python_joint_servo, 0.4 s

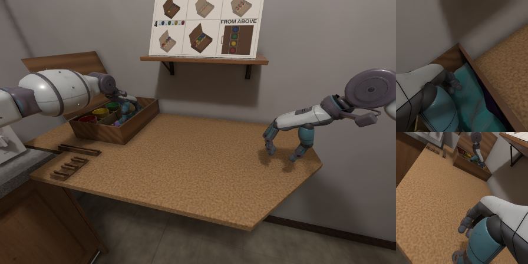R joints 110 60 -65 113 96 -69 -11, 681 -183 1007, 0 0 -100, 46 89 0, 40, tips 21 28 153, 30 88 155, 6 88 154. L joints 127 52 -98 61 90 -50 6, 965 508 930, 1 2 -100, -100 7 -1, 112, tips 21 9 152, 30 -123 153, 6 -125 153. Torso joints 353. Base. Head 10 32. Camera 248 15 1325, 84 14 -52, 17 -99 0
right.servo_j([1.925, 1.040, -1.140, 1.967, 1.683, -1.201, -0.197])
right.gripper.move(0.040)
right.move_thumb(0.021, 0.028, 0.153)
right.move_index(0.030, 0.088, 0.155)
right.move_middle(0.006, 0.088, 0.154)
left.servo_j([2.214, 0.910, -1.719, 1.071, 1.570, -0.866, 0.111])
left.gripper.move(0.112)
left.move_thumb(0.021, 0.009, 0.152)
left.move_index(0.030, -0.123, 0.153)
left.move_middle(0.006, -0.125, 0.153)
torso.move(0.353)
base.move(0.000, 0.000, 0.000)
head.move(0.170, 0.551)

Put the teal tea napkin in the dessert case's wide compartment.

right.servo_j([1.926, 1.038, -1.140, 1.966, 1.682, -1.201, -0.197])
right.move_index(0.030, 0.088, 0.154)
left.servo_j([2.213, 0.930, -1.720, 1.105, 1.552, -0.853, 0.131])
left.gripper.move(0.077)
left.move_thumb(0.022, -0.013, 0.155)
left.move_index(0.030, -0.107, 0.156)
left.move_middle(0.006, -0.114, 0.155)
head.move(0.168, 0.550)
